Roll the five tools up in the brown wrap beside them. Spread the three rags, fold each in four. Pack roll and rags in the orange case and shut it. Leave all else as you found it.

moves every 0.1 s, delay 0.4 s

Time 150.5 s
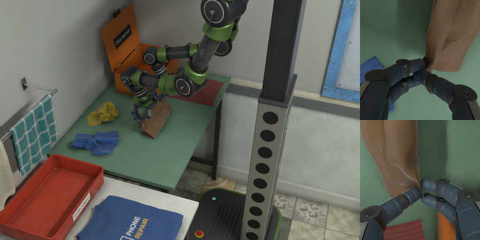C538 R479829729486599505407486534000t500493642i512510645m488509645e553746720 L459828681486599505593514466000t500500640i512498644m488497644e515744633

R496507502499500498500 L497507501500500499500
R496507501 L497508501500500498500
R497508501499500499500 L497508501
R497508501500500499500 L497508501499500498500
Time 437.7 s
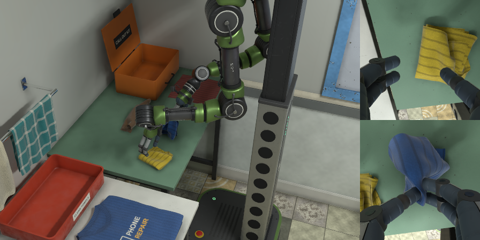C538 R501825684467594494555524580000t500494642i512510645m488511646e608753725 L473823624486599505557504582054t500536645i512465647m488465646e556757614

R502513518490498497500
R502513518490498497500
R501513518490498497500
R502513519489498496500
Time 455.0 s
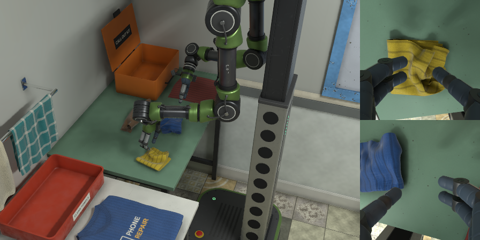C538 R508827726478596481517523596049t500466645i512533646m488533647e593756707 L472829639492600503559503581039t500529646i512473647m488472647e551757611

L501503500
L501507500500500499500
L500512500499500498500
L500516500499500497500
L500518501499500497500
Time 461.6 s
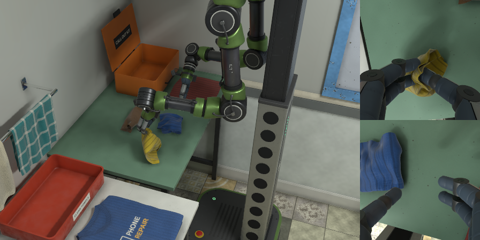C538 R508827726478596481517523596049t500466645i512533646m488533647e593756707 L467811643473596510555507584000t500505641i512492645m488492645e557756610

L486467510503498508500
L482470512503499505500
L478474513502499503500
L475476515
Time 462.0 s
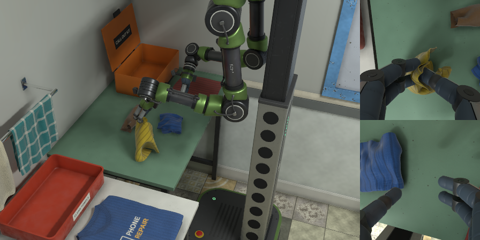C538 R508827726478596481517523596049t500466645i512533646m488533647e593756707 L462796647461591514552509585000t500505641i512492645m488492645e559756610

R500500500 L473478516501499501500
L472478516
L472478516501499500500
R501499500 L472478516501499500500
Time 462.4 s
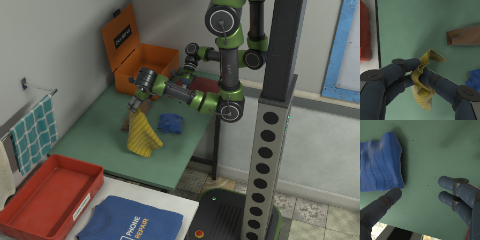C538 R508827726478596481517523596049t500466645i512533646m488533647e593756707 L455787651456588516550509586000t500505641i512492645m488492645e554757610

L473479516
L477482513501499500500
L483486510
L491491506
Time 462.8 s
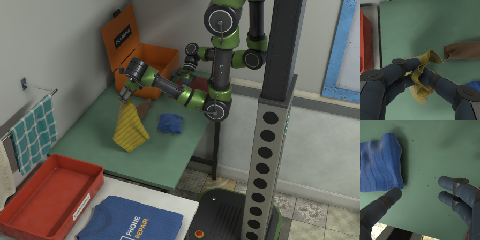C538 R508827726478596481517523596049t500466645i512533646m488533647e593756707 L445780657456588516549509587000t500505641i512492645m488492645e542758612

hold
hold
hold
hold
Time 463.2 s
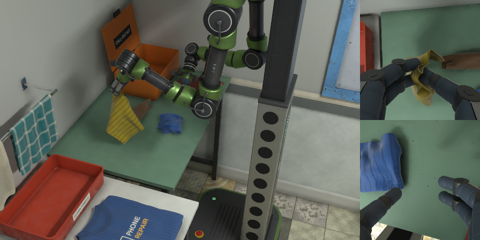C538 R508827726478596481517523596049t500466645i512533646m488533647e593756707 L437774661456588517548508587000t500505641i512492645m488492645e531757616

hold
hold
hold
hold
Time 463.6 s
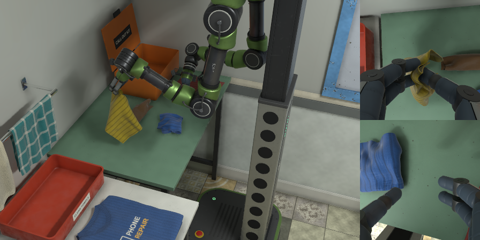C538 R508827726478596481517523596049t500466645i512533646m488533647e593756707 L437773662456588517548508587000t500505641i512492645m488492645e529757616

hold
hold
hold
hold
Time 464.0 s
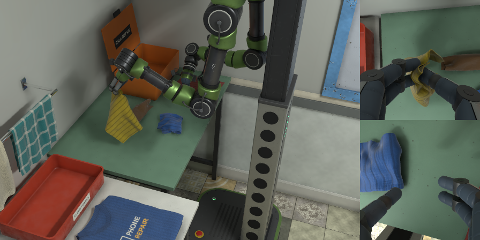C538 R508827726478596481517523596049t500466645i512533646m488533647e593756707 L437774662456588517548508587000t500505641i512492645m488492645e529757616

hold
hold
hold
hold
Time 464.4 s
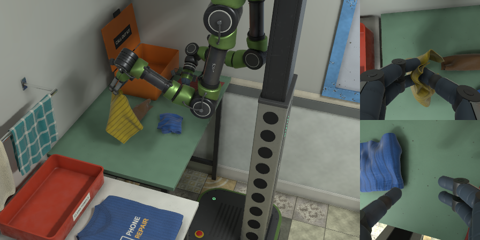C538 R508827726478596481517523596049t500466645i512533646m488533647e593756707 L437773662456588517548508587000t500505641i512492645m488492645e529757616

hold
hold
hold
hold
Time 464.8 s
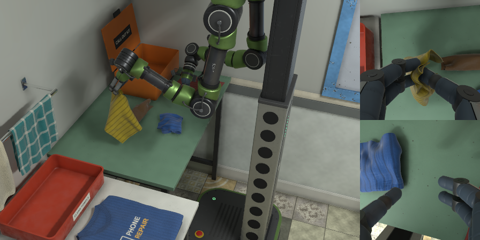C538 R508827726478596481517523596049t500466645i512533646m488533647e593756707 L437774662456588517548508587000t500505641i512492645m488492645e529757616

hold
hold
hold
hold
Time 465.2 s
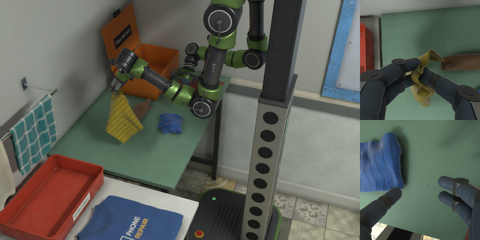C538 R508827726478596481517523596049t500466645i512533646m488533647e593756707 L437773662456588517548508587000t500505641i512492645m488492645e529757616

hold
hold
hold
hold
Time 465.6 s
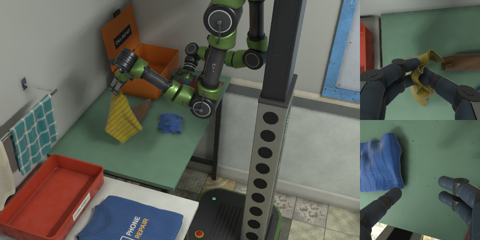C538 R508827726478596481517523596049t500466645i512533646m488533647e593756707 L437773662456588517548508587000t500505641i512492645m488492645e529757616

hold
hold
hold
hold
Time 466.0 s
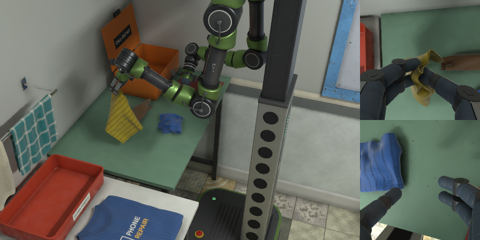C538 R508827726478596481517523596049t500466645i512533646m488533647e593756707 L437773662456588517548508587000t500505641i512492645m488492645e529757616

hold
hold
hold
hold
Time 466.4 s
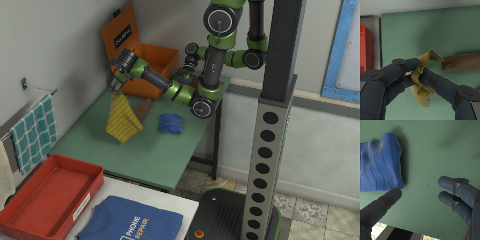C538 R508827726478596481517523596049t500466645i512533646m488533647e593756707 L437773662456588517548508587000t500505641i512492645m488492645e529757616

hold
hold
hold
hold
hold
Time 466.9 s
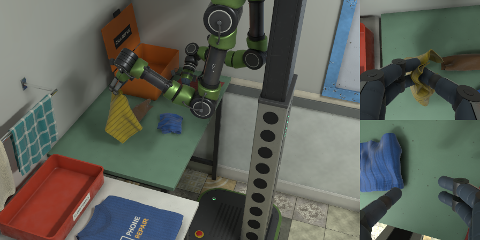C538 R508827726478596481517523596049t500466645i512533646m488533647e593756707 L437773662456588517548508587000t500505641i512492645m488492645e529757616

hold
L503499502501497499500
L506500505502493498500
L510500509503489496500
L513500512504486494500t500488495
L514500514505484493500
L515500514505483493500t500488494i500513494m500512495
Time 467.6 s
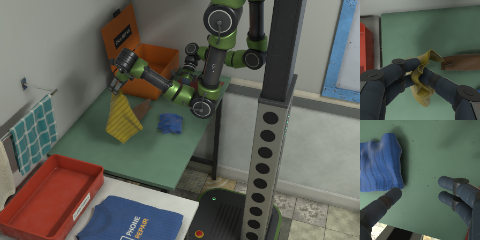C538 R508827726478596481517523596049t500466645i512533646m488533647e593756707 L437773662456588517548507588000t500505641i512492645m488492645e529757616

L515501514506483494500
L515500514506483494500
L514500514506483494500
L515500514505483493500t500488494
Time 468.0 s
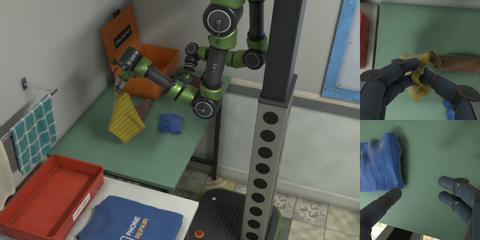C538 R508827726478596481517523596049t500466645i512533646m488533647e593756707 L441774666460590514534501594000t500504642i512492645m488492645e532757616

L515502513505484493500
L515503510505485493500
L514506504503487493500
L514508498502490493500
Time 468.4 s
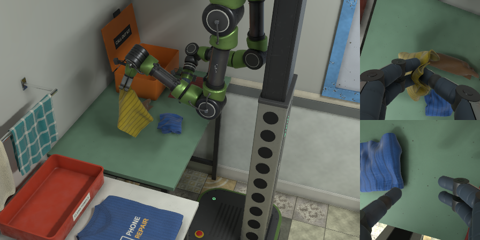C538 R508827726478596481517523596049t500466645i512533646m488533647e593756707 L446774671464593512513493599000t500504642i512492645m488492645e536758615

L514511492500493494500
L514514487500495494500
L515516482499497494500
L515516479499499494500
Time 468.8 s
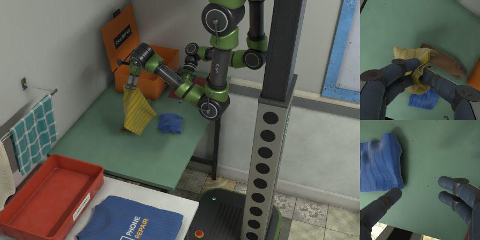C538 R508827726478596481517523596049t500466645i512533646m488533647e593756707 L451776675471595510493487599000t500504642i512492645m488492645e539758614

L516515477498500495500
L516515475498500496500
L516515474498500496500
L516515474498500496500
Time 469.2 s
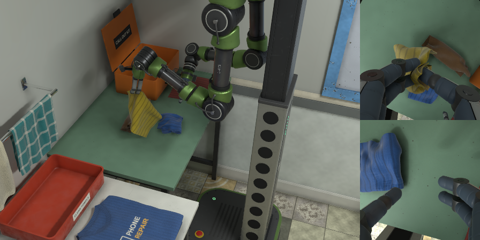C538 R508827726478596481517523596049t500466645i512533646m488533647e593756707 L456780671477597508485488598000t500504642i512492645m488492645e543758612

L516516474498500496500
L515516474499500496500
L514518475499500496500
L514519476499501496500
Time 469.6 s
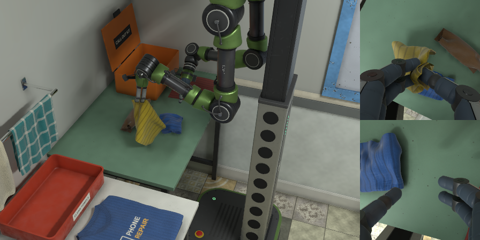C538 R508827726478596481517523596049t500466645i512533646m488533647e593756707 L462787661484598506484491598000t500504642i512492645m488492645e551757609

L513520476499501496500
L513521476500501496500
L513521476500501496500
L513521476500502496500
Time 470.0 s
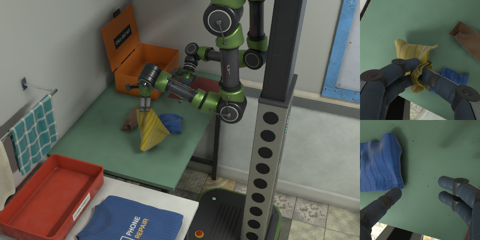C538 R508827726478596481517523596049t500466645i512533646m488533647e593756707 L466792653488599505484493598000t500504642i512492645m488492645e556757608

L513521476499502496500
L512521477500501497500
L512523478500501497500
L512524479500501497500
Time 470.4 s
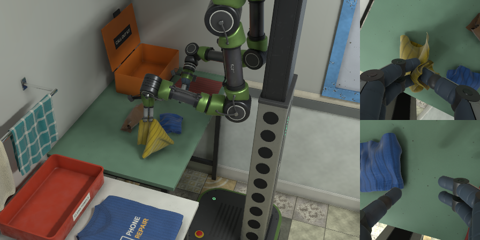C538 R508827726478596481517523596049t500466645i512533646m488533647e593756707 L470799645493600505485494599000t500504642i512492645m488492645e561756609

L511525480500502497500
L510525480501501497500
L510526481501501497500
L511526481501501497500
